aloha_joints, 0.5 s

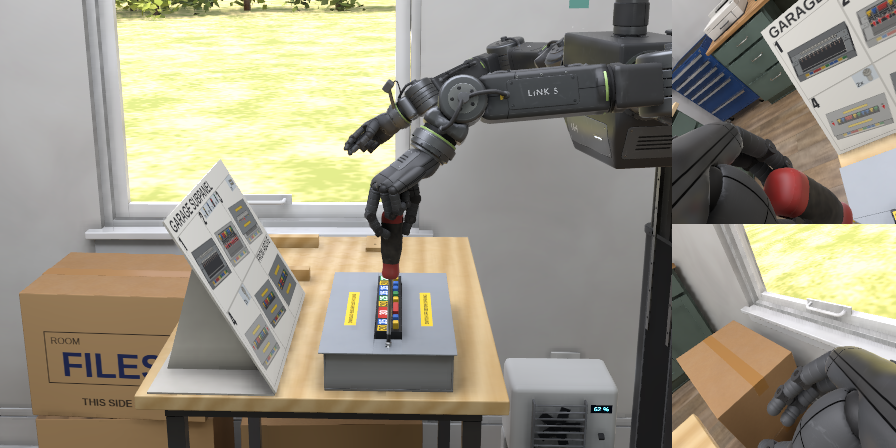R joints 54 87 -69 123 28 -58 156, 518 -400 191, 72 34 -60, 26 -94 -22, 18, tips 13 24 104, 20 54 105, 5 55 105, -8 34 56, -18 33 50. L joints 116 66 -121 81 85 -52 28, 599 451 246, -1 1 -100, -99 -16 0, 21, tips 14 -22 104, 21 -59 105, 6 -53 104, -8 -36 47, -18 -35 43. Torso joints 751. Base. Camera 861 1698 619, -14 -95 -27, -99 15 -1
[2.024, 1.146, -2.105, 1.417, 1.476, -0.901, 0.489, 0.27, 0.014, -0.022, 0.104, 0.021, -0.059, 0.105, 0.006, -0.053, 0.104, -0.008, -0.036, 0.047, -0.018, -0.035, 0.043, 0.947, 1.516, -1.211, 2.145, 0.481, -1.019, 2.722, 0.22, 0.013, 0.024, 0.104, 0.020, 0.054, 0.105, 0.005, 0.055, 0.105, -0.008, 0.034, 0.056, -0.018, 0.033, 0.050, 0.751, 0.000, 0.000, 0.000]

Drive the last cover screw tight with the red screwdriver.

[1.705, 0.907, -1.747, 0.669, 2.263, -1.316, -1.181, 0.07, 0.016, -0.042, 0.097, 0.018, -0.044, 0.101, 0.006, -0.048, 0.101, -0.009, -0.036, 0.047, -0.017, -0.034, 0.043, 0.947, 1.514, -1.211, 2.143, 0.482, -1.018, 2.722, 0.22, 0.013, 0.024, 0.104, 0.020, 0.054, 0.105, 0.005, 0.055, 0.105, -0.008, 0.034, 0.056, -0.018, 0.033, 0.050, 0.751, 0.000, 0.000, 0.000]
